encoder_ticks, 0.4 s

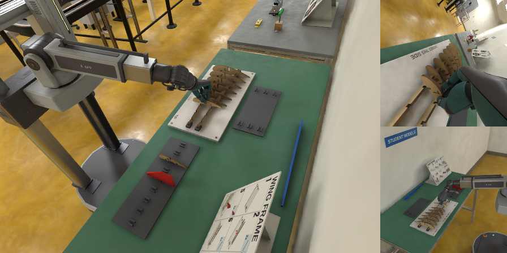R joints -11 80 92 36 -60 -102, 658 212 59, 37 -4 -93, -5 100 -6, 2, tips 14 39 122, 23 56 121, 6 55 123, -8 29 64, -17 31 56. Torso joints 714. Base. Camera 1014 -538 794, -36 57 -74, 90 41 -12
1922,2964,92,2457,1360,889,2,14,39,122,23,56,121,6,55,123,-8,29,64,-17,31,56,714,0,0,2048

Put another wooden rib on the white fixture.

1923,2947,90,2472,1391,900,0,14,51,117,23,53,120,5,47,119,-8,29,63,-16,31,57,714,0,0,2048
